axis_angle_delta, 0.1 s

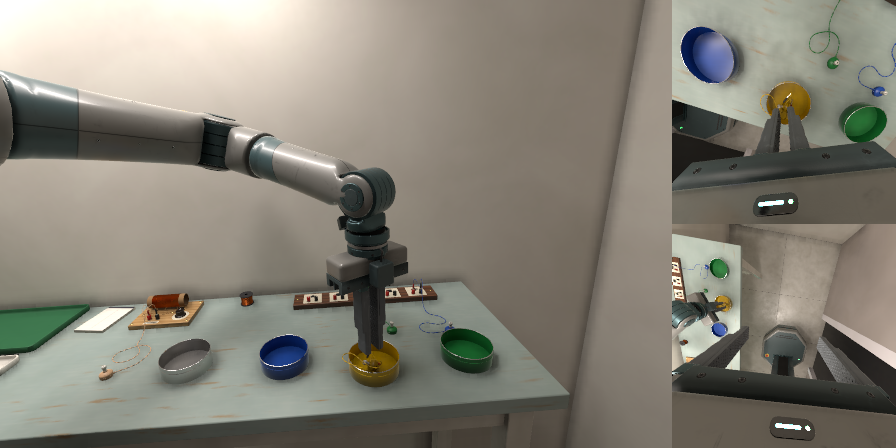R 596 89 504, 0 0 -100, 0 -100 0, 128. L 559 422 64, 0 -1 -100, 88 48 0, 14. Camera 500 -37 405, 2 96 -27, 100 -4 -6

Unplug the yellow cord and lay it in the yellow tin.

right position: 0.0 0.0 0.0; rotation: 0.65 -0.71 0.27 0.1
left position: 0.0 0.0 0.4; rotation: 0.06 0.97 -0.23 0.1
